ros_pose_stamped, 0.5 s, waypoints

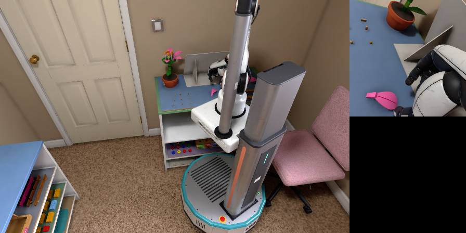R 468 -254 856, -2 -1 -100, 95 30 -2, 33, tips 21 29 177, 21 104 178, 9 62 106, -14 57 93, -30 55 85. Base. Camera -574 730 1766, 64 -37 -67, -53 -85 -4
pose: {position: {x: 0.4683, y: -0.2537, z: 0.8558}, orientation: {x: -0.591, y: -0.806, z: 0.012, w: 0.005}}
gripper: {position: 0.0332}
thumb: {thumb_x: 0.0211, thumb_y: 0.0288, thumb_z: 0.1766}
index: {index_x: 0.0213, index_y: 0.1045, index_z: 0.1781}
middle: {middle_x: 0.0089, middle_y: 0.0619, middle_z: 0.1056}
ring: {ring_x: -0.0137, ring_y: 0.0568, ring_z: 0.0934}
little: {little_x: -0.0301, little_y: 0.0551, little_z: 0.0848}
base: {forward: 0.0000, left: 0.0000, turn_left: 0.000}

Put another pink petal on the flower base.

pose: {position: {x: 0.4678, y: -0.2549, z: 0.8388}, orientation: {x: -0.505, y: -0.863, z: 0.007, w: -0.004}}
gripper: {position: 0.0333}
thumb: {thumb_x: 0.0212, thumb_y: 0.0285, thumb_z: 0.1766}
index: {index_x: 0.0212, index_y: 0.1045, index_z: 0.1780}
middle: {middle_x: 0.0087, middle_y: 0.0620, middle_z: 0.1051}
ring: {ring_x: -0.0138, ring_y: 0.0567, ring_z: 0.0934}
little: {little_x: -0.0298, little_y: 0.0551, little_z: 0.0848}
base: {forward: 0.0001, left: 0.0000, turn_left: 0.000}
